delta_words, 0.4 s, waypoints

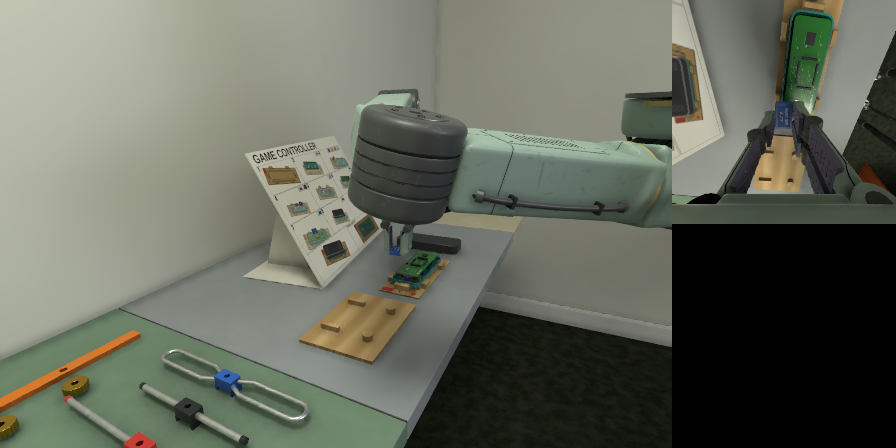R 107 254 719, -1 100 0, 91 1 -42, 21. Base. Camera 342, -1 28 96, 100 4 0

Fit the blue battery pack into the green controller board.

R right 49 down 20 away 33 cw 7 close 5
